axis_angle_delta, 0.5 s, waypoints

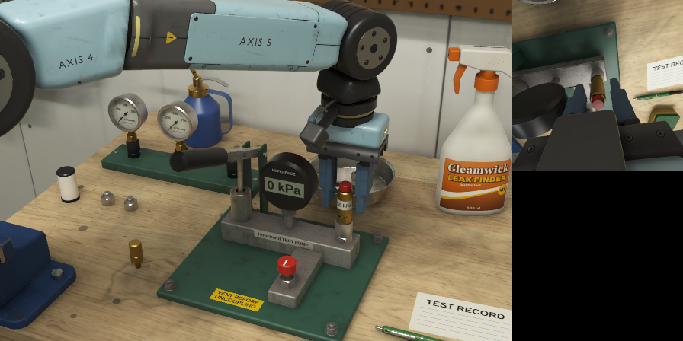R 332 -816 114, 0 0 -100, -70 -71 0, 37. Camera -379 -431 619, 82 -30 -50, -36 -93 -3

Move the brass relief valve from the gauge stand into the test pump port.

position: 0.0 0.0 8.7; rotation: 0.77 -0.63 -0.10 0.1; gripper: 7.9
